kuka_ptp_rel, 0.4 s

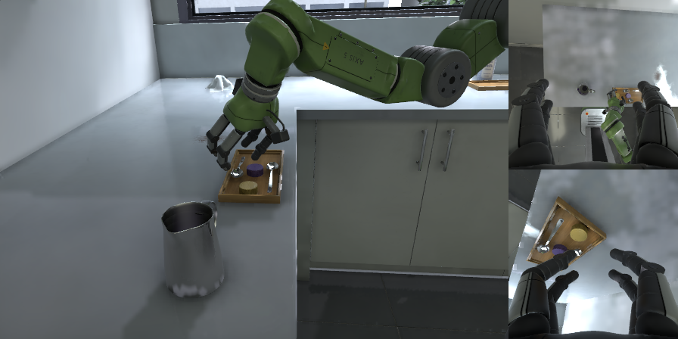R joints -28 3 44 66 103 129 109, 565 -77 961, 34 -37 -87, 73 69 -1, 50, tips 18 -33 147, 18 33 147, -18 32 147, -18 -32 147. L joints -9 67 68 2 110 159 -151, 646 110 1385, 33 -5 -94, -1 -100 5, 126, tips 18 74 147, 18 -74 147, -18 -74 147, -18 74 147. Torso joints 763. Camera 457 552 1221, 11 -90 -42, -99 -10 -3

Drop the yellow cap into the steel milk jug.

R: PTP_REL {A1 2.97, A2 0.30, A3 -2.70, A4 -0.40, A5 -1.42, A6 1.20, A7 6.93}
L: PTP_REL {A1 0.04, A2 -0.03, A3 0.05, A4 -0.01, A5 0.02, A6 0.01, A7 -0.03}
